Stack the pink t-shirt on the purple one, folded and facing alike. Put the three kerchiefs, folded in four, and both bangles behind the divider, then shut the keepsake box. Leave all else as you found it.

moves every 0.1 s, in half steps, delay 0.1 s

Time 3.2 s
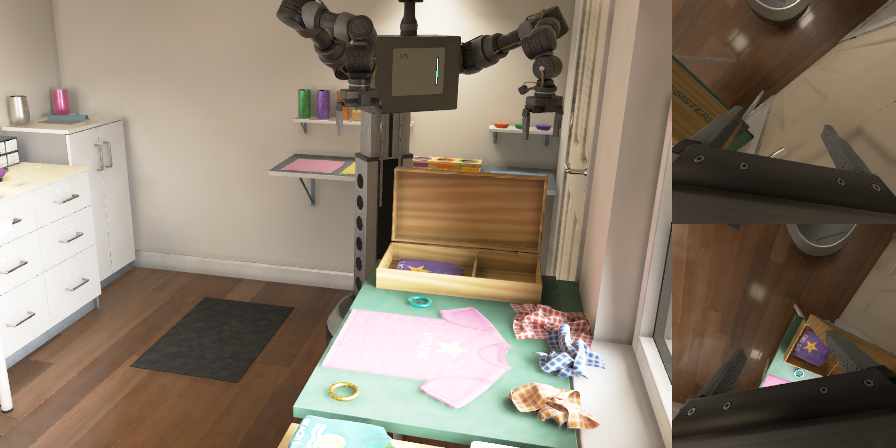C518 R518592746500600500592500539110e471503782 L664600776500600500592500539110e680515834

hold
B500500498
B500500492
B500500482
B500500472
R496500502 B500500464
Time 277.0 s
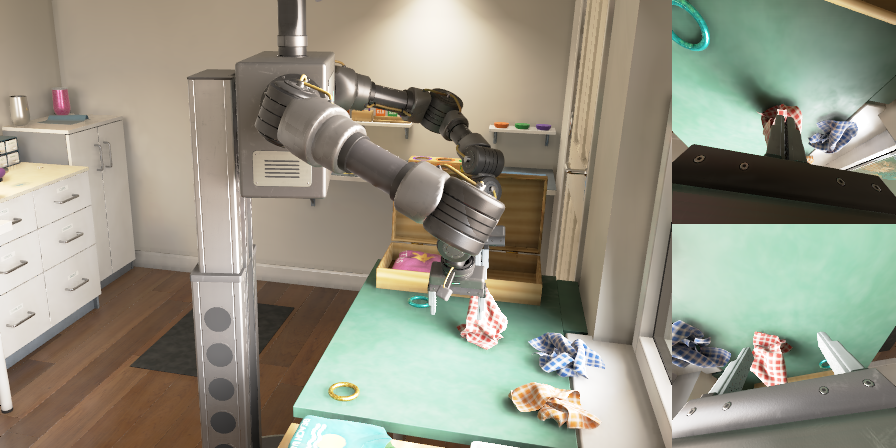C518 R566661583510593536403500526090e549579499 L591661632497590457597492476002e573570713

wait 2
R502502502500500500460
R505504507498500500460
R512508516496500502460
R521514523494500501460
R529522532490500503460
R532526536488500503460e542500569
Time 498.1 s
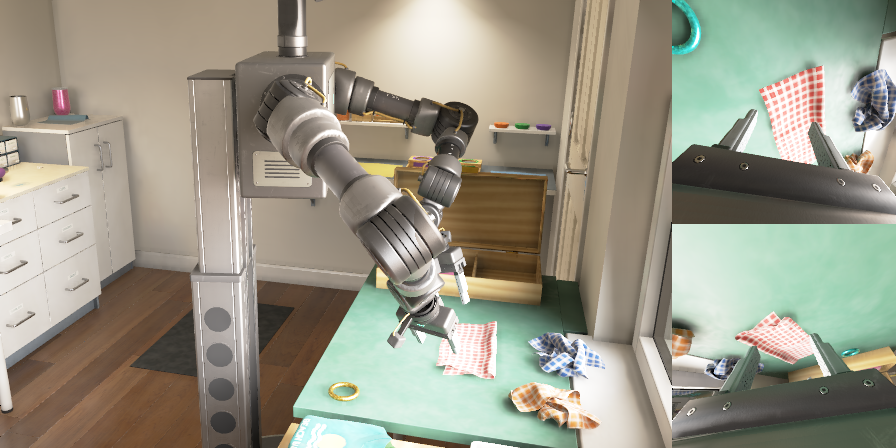C518 R555670565536581547419501559070e523581477 L570670615529595485570468436072e576574673

R493494495509506493500 L511500471511536505500
R491496495509506493500 L511500471511536505500e500478468
R493496493507508493500 L512500469511536505500
R493496493507508493500 L512500469510534503500
R491498493507506495500 L511500471510534503500
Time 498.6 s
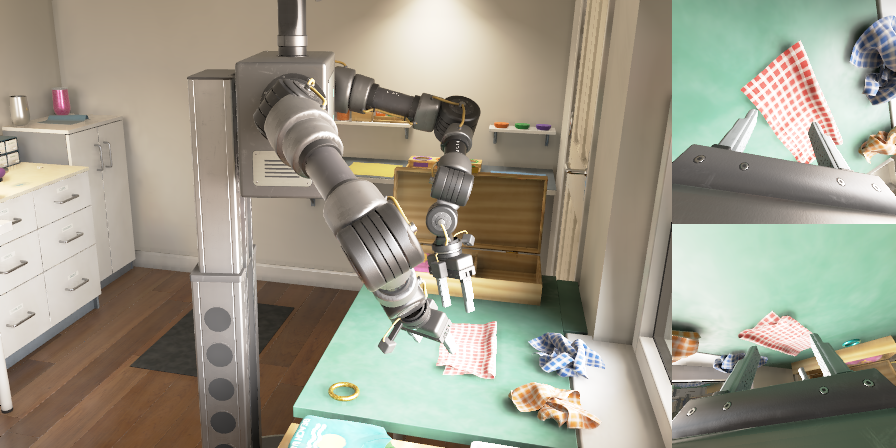C518 R552669563544574551423501564070e514584473 L573670606519597487545479413072e576569665

R491496493507506495500 L511500473509536505500
R493496493507506493500 L511500473511536505500
R493496493509508493500 L511500471511536505500
R493496493509508493500 L511498471512534503500
R491496493507506493500 L511498471510534503500e488504466
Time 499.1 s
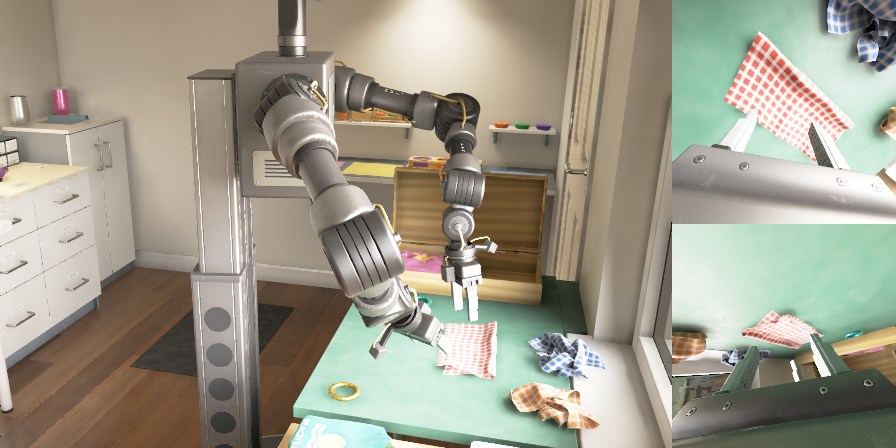C518 R551668561550569553427500568070e509585472 L576670600512599491519489402072e574566657

R491496495507506493500 L511500471509536505500e486516468
R491496495507506493500 L511502473509534505500e484520468
R493494495507506495500 L511500477510530503500e482518464
R495496493505506495500 L508500481510526503500e482516468
R496498496504504496500 L506500487506518503500
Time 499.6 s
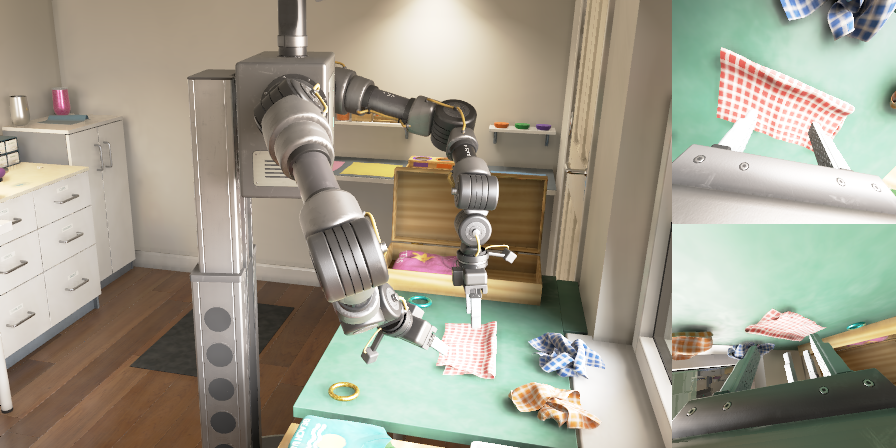C518 R549667560556563554431500572070e503587471 L578670593507600497491498400072e570569648

L503500492502510500500
hold
L502500502500500500500
hold
L500500500
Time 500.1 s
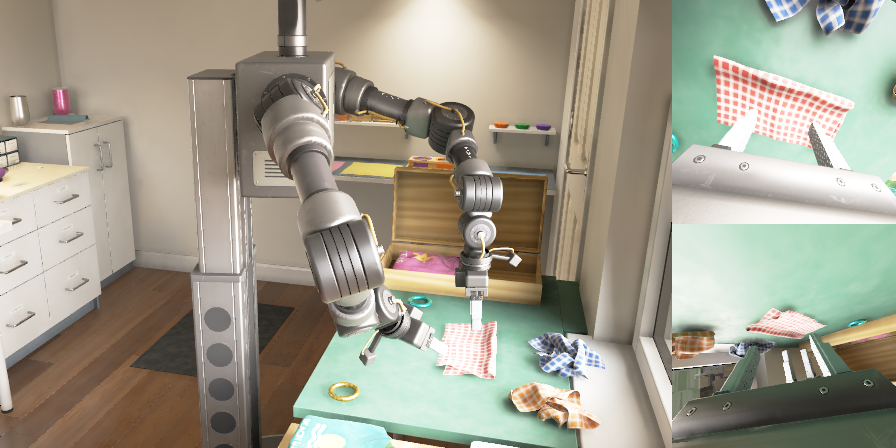C518 R548667559558562554432500573070e502587471 L579670592505600499484500401072e569570645

hold
L498502500500500500503
L498506502
L496518504
L494532503e491536505
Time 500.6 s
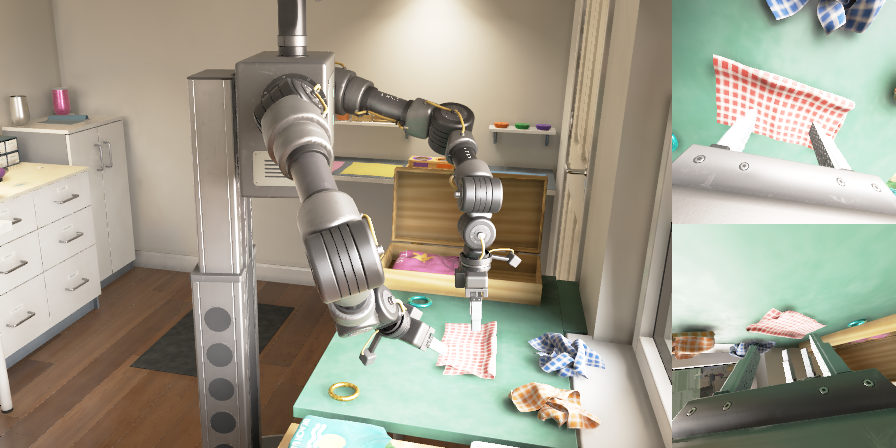C518 R548667559557562554432500573070e502587471 L579671592505600499484500401075e568570645

L491544505e489546509
L489548507
L491546507
L493542505e485540504
L493536505e485540506
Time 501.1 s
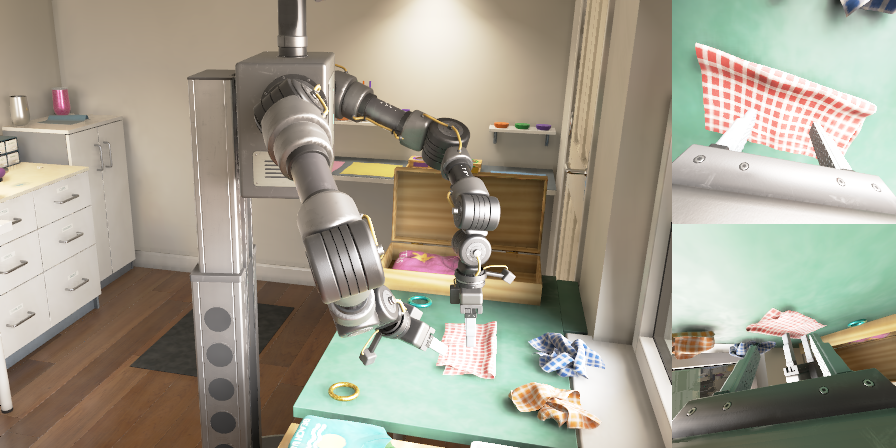C518 R548667559557562554432500573070e502587471 L577682593505600499484500401075e566580645

L496528504
L500518502
L500510500
L500504500
L500504500
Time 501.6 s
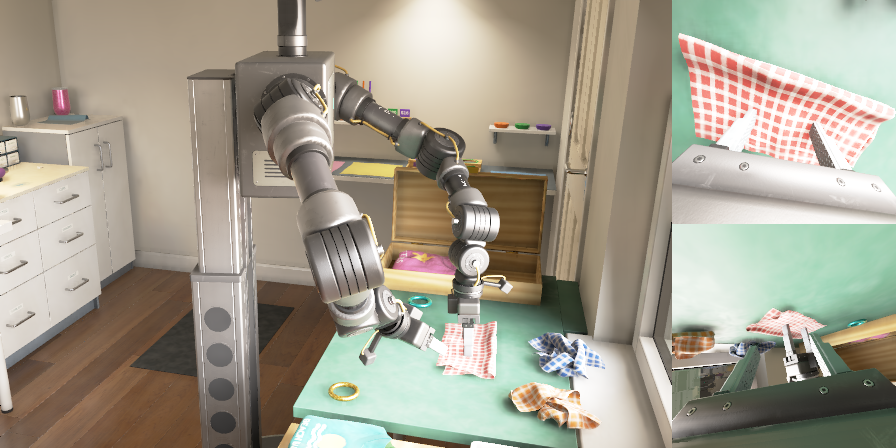C518 R548667559558562554432500573070e502587471 L576687594505600499484500401075e563586645

R500500500
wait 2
L500504500500500500497
hold
L500504500500500500497
hold
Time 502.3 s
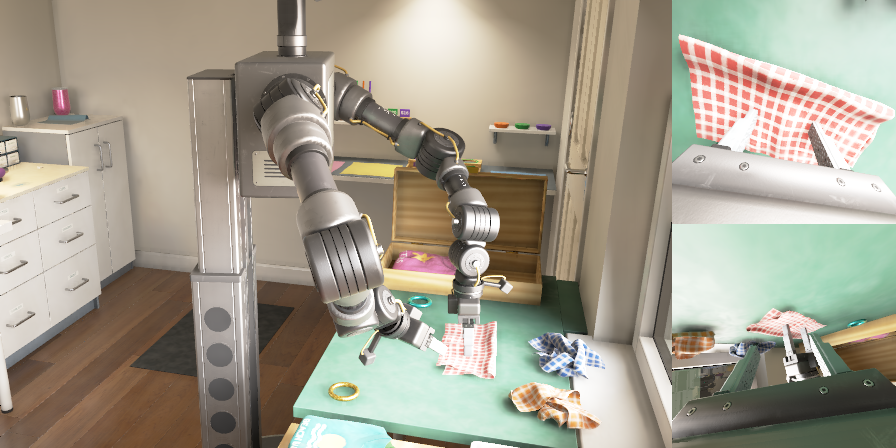C518 R548667559558562554432500573070e502587471 L576687594505600499484500401070e563586645

L500504500500500500497
hold
L498504500500500500497
hold
L500504500500500500497
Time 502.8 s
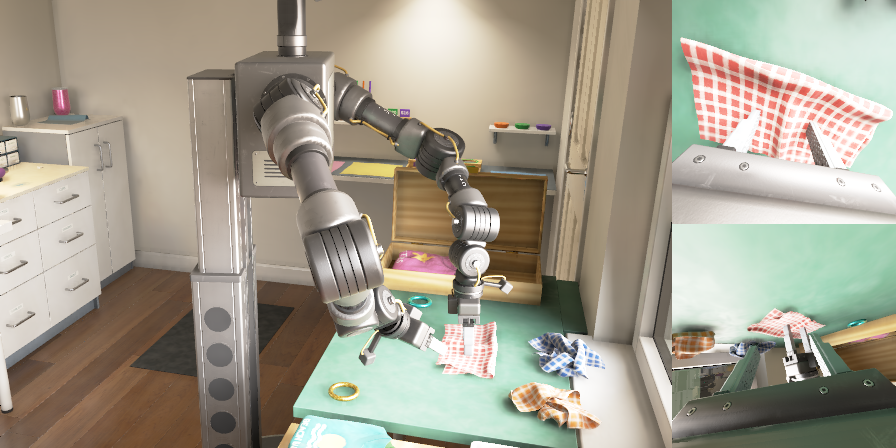C518 R548667559558562554432500573070e502587471 L576687593505600499484500401065e563586645

hold
L500504502500500500497
hold
L498504502500500500497
hold
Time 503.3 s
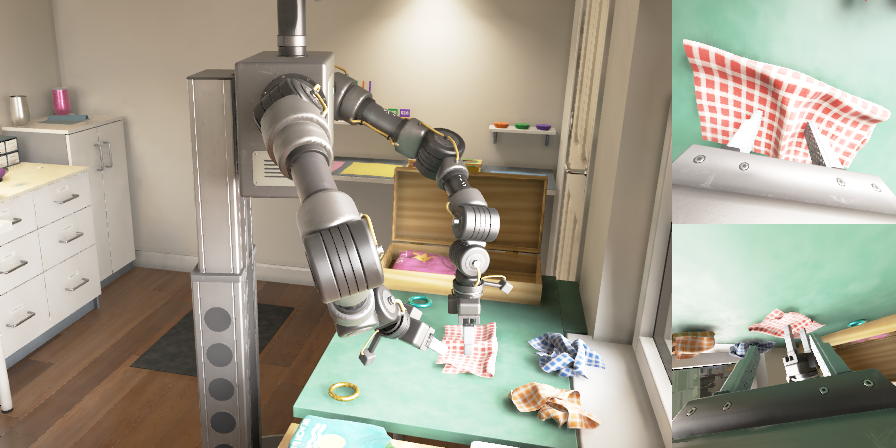C518 R548667559558562554432500573070e502587471 L576687593505600499484500401057e563586645

L498504500500500500497
hold
L500504500500500500497
hold
L500504502500500500497
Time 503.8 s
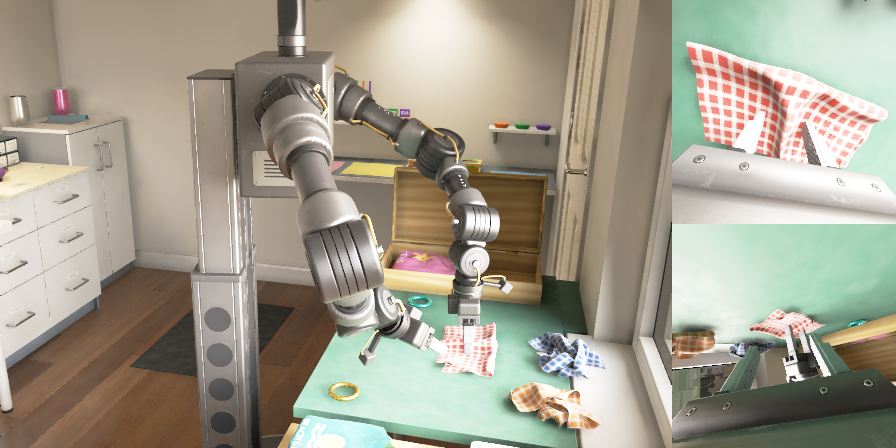C518 R548667559558562554432500573070e502587471 L576687593506600499484500401052e563586645

hold
L500504502500500500497
hold
L498504500500500500497
hold
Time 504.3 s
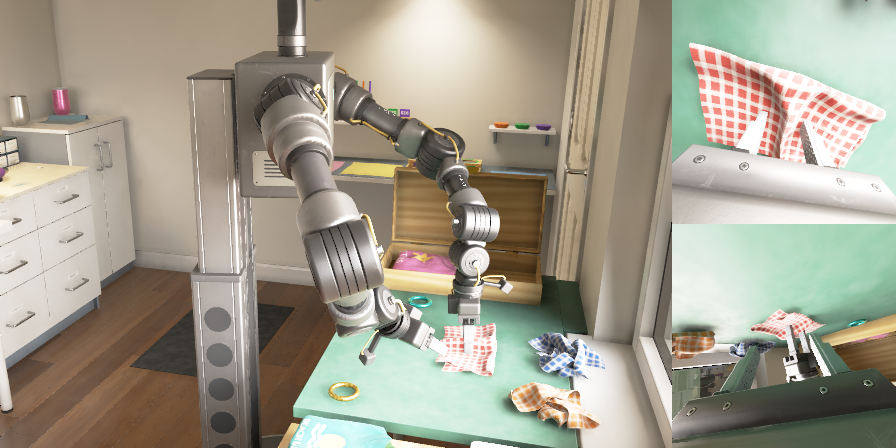C518 R548667559558562554432500573070e502587471 L576687594506600499484500401044e563586645

L498504500500500500497
hold
L500504500500500502497
hold
L500504502500500500497
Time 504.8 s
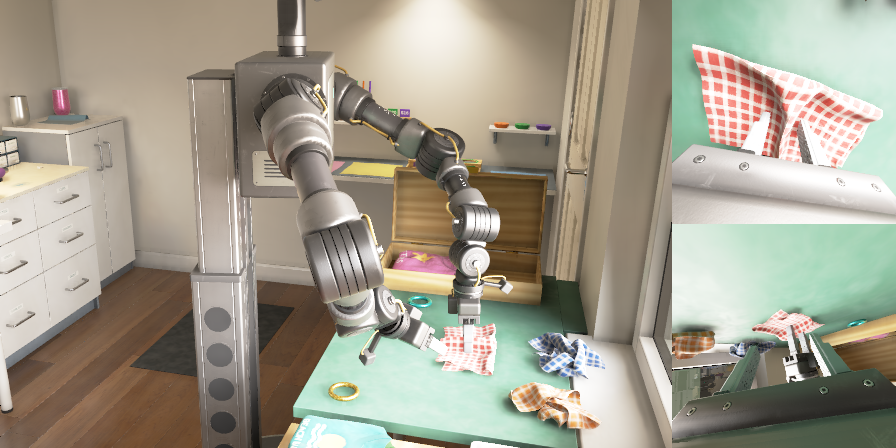C518 R548667559558562554432500573070e502587471 L576687593505600499485500401039e563586645

hold
L498504500500500500497
hold
L498504500500500500497
hold
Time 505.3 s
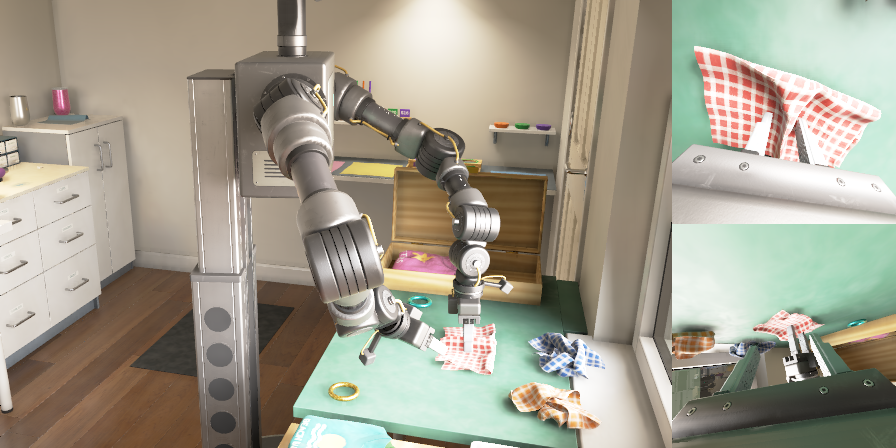C518 R548667559558562554432500573070e502587471 L576687593505600499485500401031e563586645

L500504502498500500497
hold
L500504502500500500497
hold
L498504500500500500497
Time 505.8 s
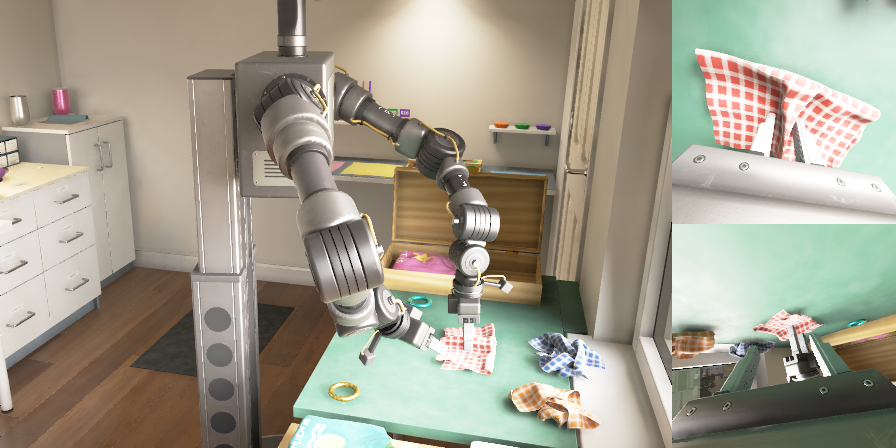C518 R548667559557562554432500573070e502587471 L576687594505600499485500401026e563586646

hold
L500504500500500500497
hold
L500504500500500500497
hold
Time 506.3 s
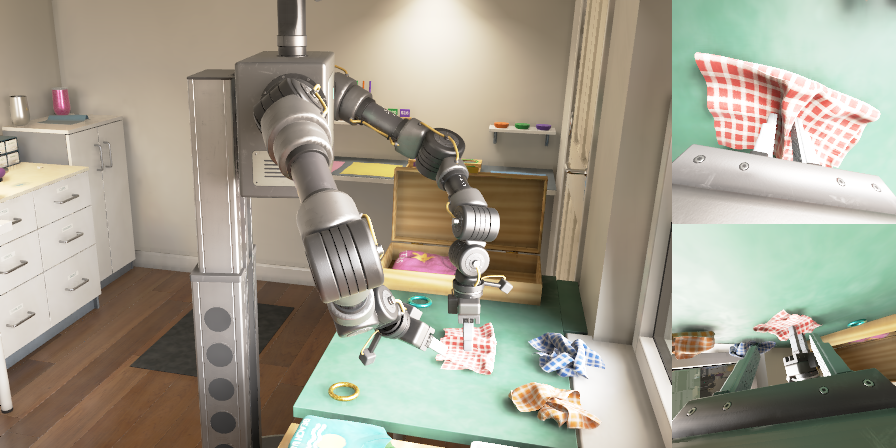C518 R548667559558562554432500573070e502587471 L576687593505600499485500401019e563586645

L498504500500500500497
hold
L500504502500500500497
hold
L500504502500500500497
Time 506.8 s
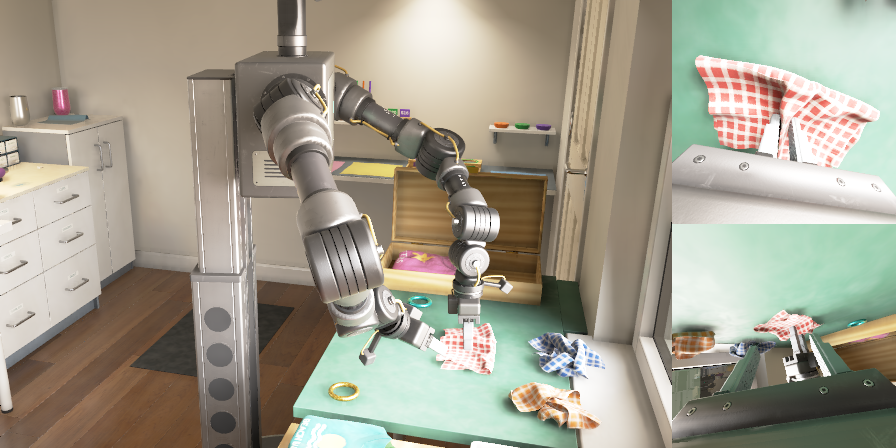C518 R548667559558562554432500573070e502587471 L576687593505600499485500401014e563586645

hold
L500504502500500500497
hold
L500504502500500500497
hold
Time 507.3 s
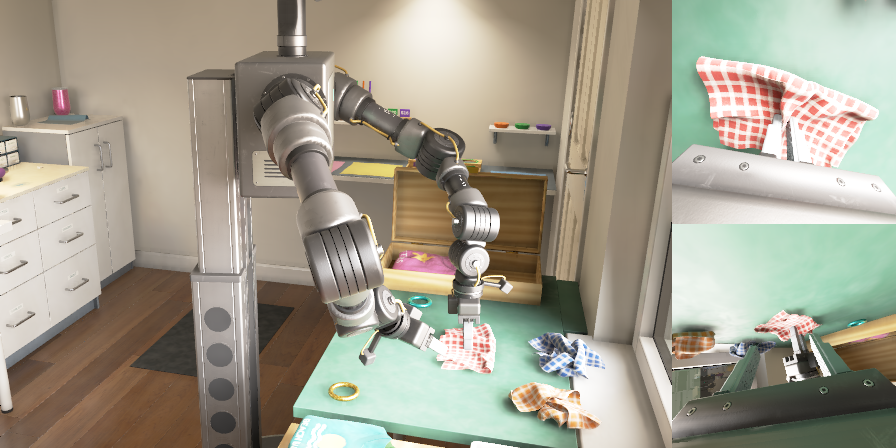C518 R548667559558562554432500573070e502587471 L576687593505600499485499401004e563586645

L500504502500500500497
hold
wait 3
L500504502500500500507
hold
hold
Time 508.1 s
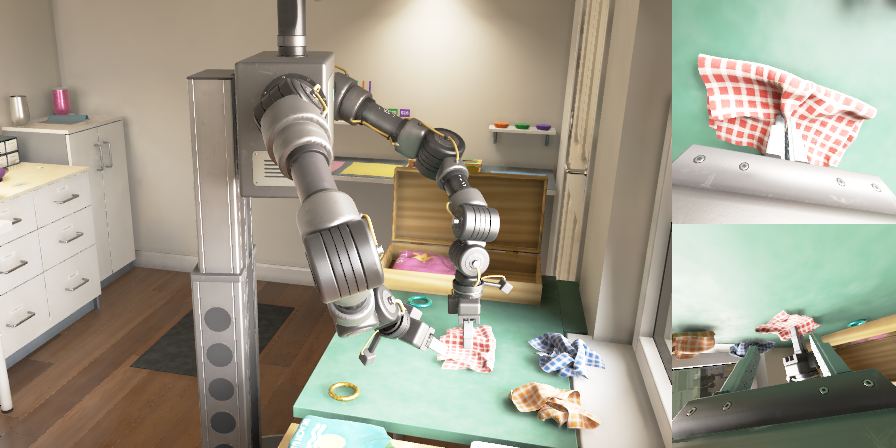C518 R548667559558562554432500573070e502587471 L576687593505600498485499401003e563586645

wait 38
L500504502500500500492
hold
hold
L500502502
L500500502
L500494502
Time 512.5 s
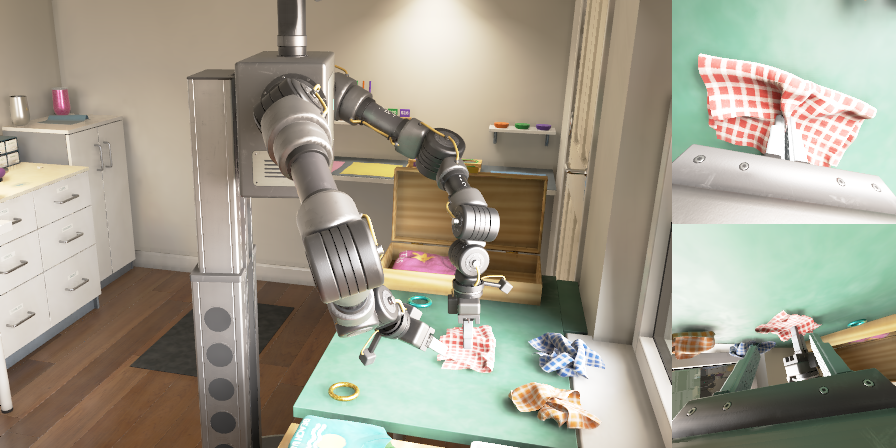C518 R548667559557562554432500573070e502587471 L576687593505600498485499401002e563586645

L500484502
L500476502
L500470500
L500466500
L500466500
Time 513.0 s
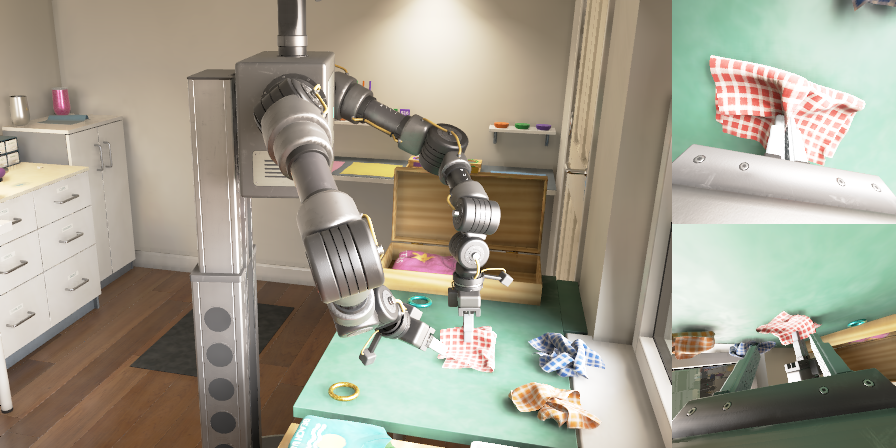C518 R548667559557562554432500573070e502587471 L576682593506600498485499401002e565583647

L500468500
L500468500
L498466500
L500468500
L500472500
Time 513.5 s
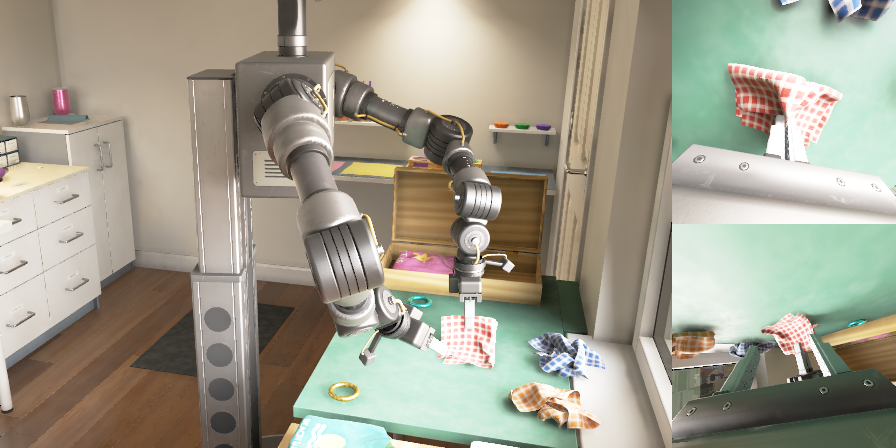C518 R548667559557562554432500573070e502587471 L576673593506600498485499401002e568577649

L500482500
L500488500
hold
hold
hold
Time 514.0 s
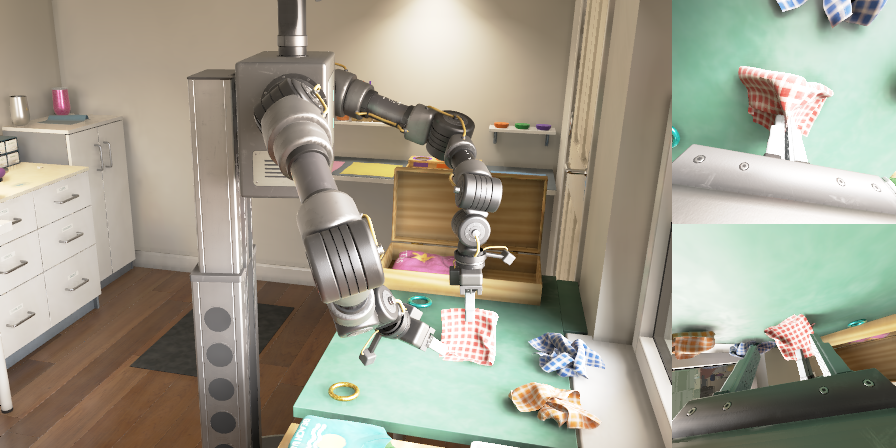C518 R548667559557562554432500573070e502587471 L576670593505600498485499401002e569575649

hold
L500498502
L500492502502502500500
L502484502
L502476500502502500500
L502470502504502498500
L504464504
